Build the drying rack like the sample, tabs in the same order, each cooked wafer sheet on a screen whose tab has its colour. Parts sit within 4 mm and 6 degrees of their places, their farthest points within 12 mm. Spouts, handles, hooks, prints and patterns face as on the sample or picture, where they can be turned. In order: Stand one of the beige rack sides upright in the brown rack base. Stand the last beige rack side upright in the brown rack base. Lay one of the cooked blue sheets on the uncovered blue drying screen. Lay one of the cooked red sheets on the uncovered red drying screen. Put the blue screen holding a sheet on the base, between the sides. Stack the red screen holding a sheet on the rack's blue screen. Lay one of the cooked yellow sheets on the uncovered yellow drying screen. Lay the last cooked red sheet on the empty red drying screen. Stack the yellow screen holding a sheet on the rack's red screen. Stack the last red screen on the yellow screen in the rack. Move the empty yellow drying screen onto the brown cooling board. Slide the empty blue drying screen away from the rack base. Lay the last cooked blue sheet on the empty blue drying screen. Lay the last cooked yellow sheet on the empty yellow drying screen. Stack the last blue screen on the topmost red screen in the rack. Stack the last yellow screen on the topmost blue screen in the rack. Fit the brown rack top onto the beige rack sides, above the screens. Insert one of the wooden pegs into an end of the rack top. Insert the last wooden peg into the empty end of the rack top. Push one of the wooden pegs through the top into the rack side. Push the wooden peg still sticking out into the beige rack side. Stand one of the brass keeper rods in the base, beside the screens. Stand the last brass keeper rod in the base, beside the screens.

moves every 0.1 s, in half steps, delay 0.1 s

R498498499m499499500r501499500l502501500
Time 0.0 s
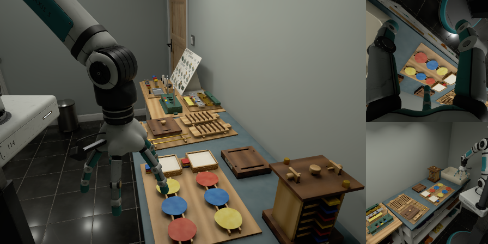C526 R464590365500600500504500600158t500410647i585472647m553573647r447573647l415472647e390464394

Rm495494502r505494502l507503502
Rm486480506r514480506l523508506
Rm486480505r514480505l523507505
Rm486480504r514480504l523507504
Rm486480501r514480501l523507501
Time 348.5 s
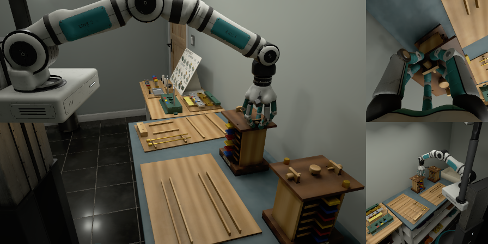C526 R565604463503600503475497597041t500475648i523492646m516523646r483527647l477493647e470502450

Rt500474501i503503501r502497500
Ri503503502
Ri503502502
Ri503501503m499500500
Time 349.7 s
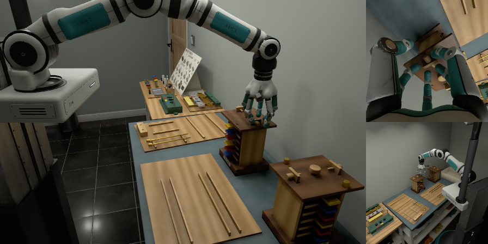C526 R565598463503600504475497597058t500445648i527490647m516523647r485524647l477493647e469499450

Rt500503499r499499500
Ri498501500
hold
Rt500512500i495502500m495492501r504493500l506502500
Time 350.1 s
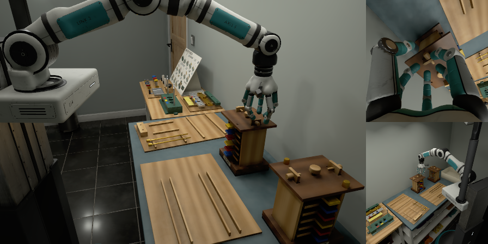C526 R565596463503600504475497597056t500448647i524492647m516523646r484523647l477493647e468497450

Rt500519503m493489498
Rt500519503m488483490r504494500
Rt500521500m488483489
Rt500517497m489484487
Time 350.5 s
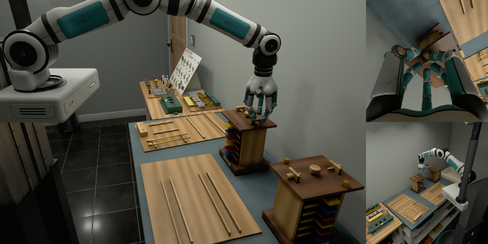C526 R565596463503600504475497597028t500467650i520494647m507510642r487517647l482494647e468497450

Rm490486486
Rm490487485
Rm491488485
Rm494492489
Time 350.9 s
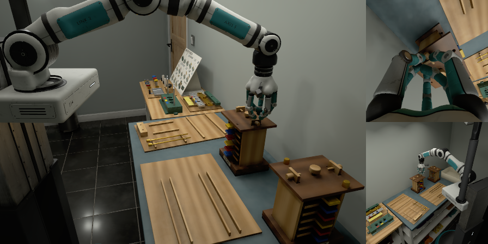C526 R565596463503600504475497597014t500481647i519494647m496495628r488516647l483494647e468497450

hold
hold
R499478497
R499458497
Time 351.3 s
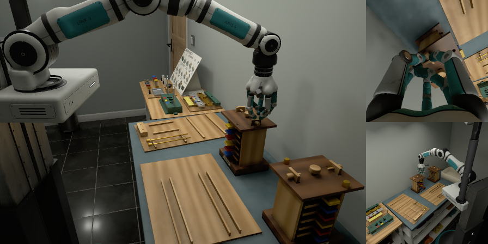C526 R565596463502600504475497597021t500482646i519494647m490487617r488516647l483494647e468497450

R496448499
R494454498
R496472499
R499490497
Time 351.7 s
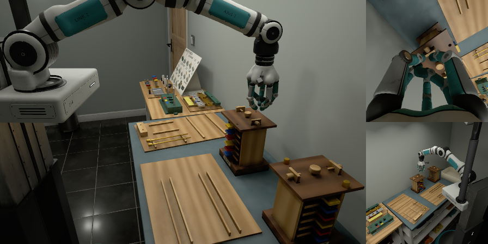C526 R565587463503600504475497597021t500482646i519494647m490487617r488516647l483494647e466493450

hold
hold
hold
B499503500
B497509500
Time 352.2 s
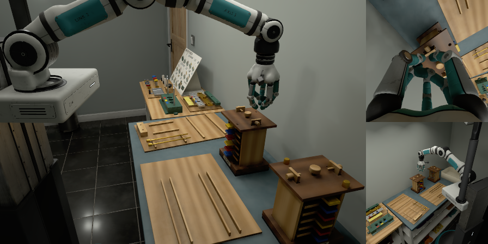C526 R565586463503600504475497597021t500482646i519494647m490487617r488516647l483494647e466493450

B495516500
B493523500
B492529500
B490535500
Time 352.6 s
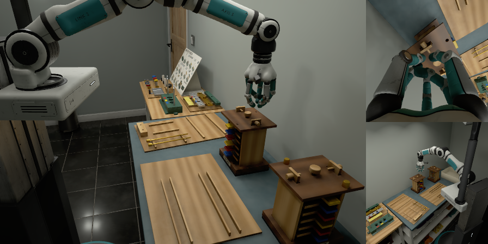C526 R563586469503600504475497597021t500482646i519494647m490487617r488516647l483494647e464493456

B488540501
B487544501
B486547501
B485551500
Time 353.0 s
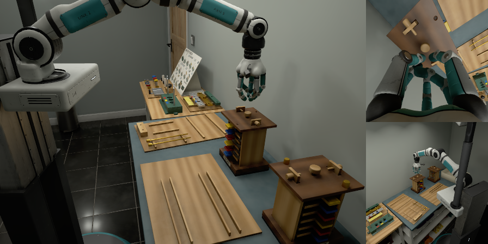C526 R559586487503600504475497597021t500482646i519494647m490487617r488516647l483494647e460493473

B484554500
B483555500
B483556501
B483556501
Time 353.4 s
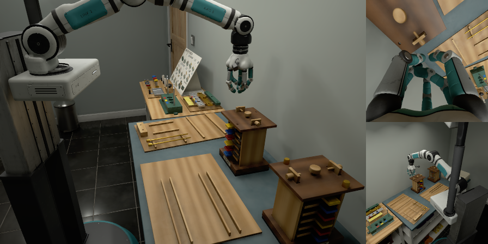C526 R553586510503600504475497597021t500482646i519494647m490487617r488516647l483494647e454493496

B484556501
B484554500
B485552500
B485549500
